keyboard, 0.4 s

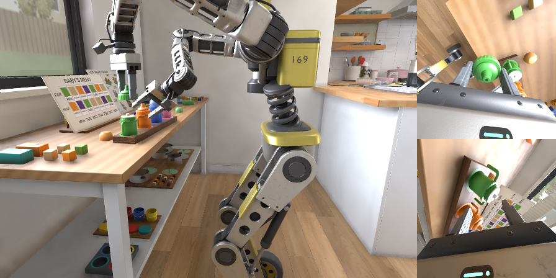R -242 143 950, -79 55 27, -60 -59 -54, 67. L -257 73 825, 0 100 0, -68 0 73, 59. Base. Camera 1061, 0 26 97, 100 0 0

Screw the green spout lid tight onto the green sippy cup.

R> d6 f6 s6 i21 q14 j2 L> a26 f15 w63 q26 x7
